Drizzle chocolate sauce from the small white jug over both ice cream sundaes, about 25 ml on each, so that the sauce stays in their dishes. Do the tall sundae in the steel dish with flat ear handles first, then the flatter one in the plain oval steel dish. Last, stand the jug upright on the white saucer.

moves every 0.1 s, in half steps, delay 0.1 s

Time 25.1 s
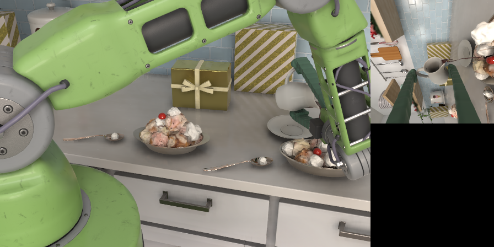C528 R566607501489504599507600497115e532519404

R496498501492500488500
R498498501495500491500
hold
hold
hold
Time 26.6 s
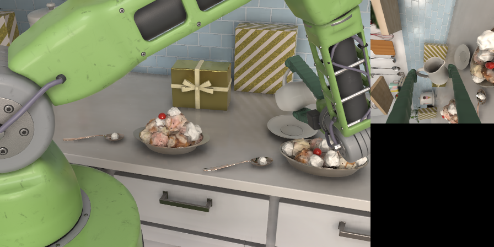C528 R565607501491515598522597487115e529511404

R494494508480498469500
R495494510480498469500
R495494510480498469500
R496494512481498471500
R497496516481496471500
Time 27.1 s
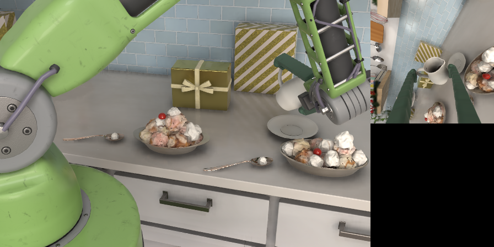C528 R564605504498534594550582471115e520496406

R498498518482492468500
R499498520482492468500
R499498522483492470500
R500500523485490469500
R501504527485488469500
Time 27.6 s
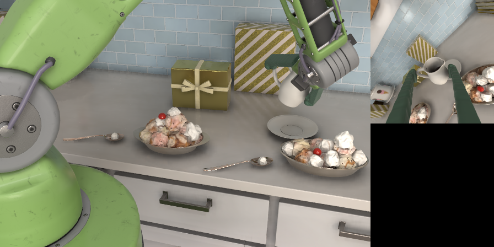C528 R563605510504549587573558464115e511487410

R503508531487486471500
R504512535489484470500
R507524544490482472500
R513538553491480476500
R518554562496480484500
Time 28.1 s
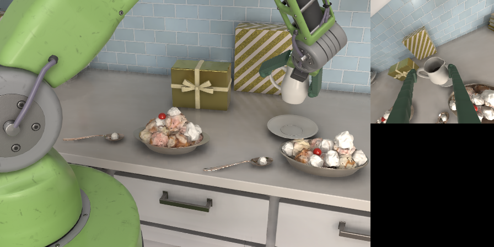C528 R565612522504559581592528474115e509491419

R520564563500482494500
R517566553501488497500
R512560540502496499500
R506544523502500499500
R504530511
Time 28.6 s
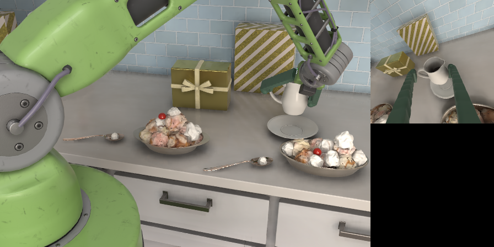C528 R569627535497559581595526484115e516509427

R503514503
R500504500
hold
hold
R500516500
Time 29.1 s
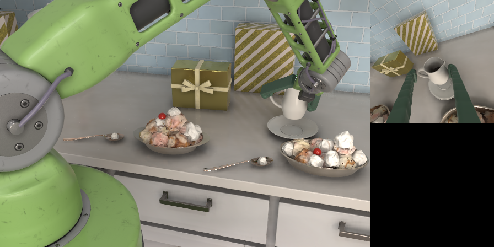C528 R570631536498559581595526484115e517513429

R500534500
R502542499
R501540497
R499530498
R499522498
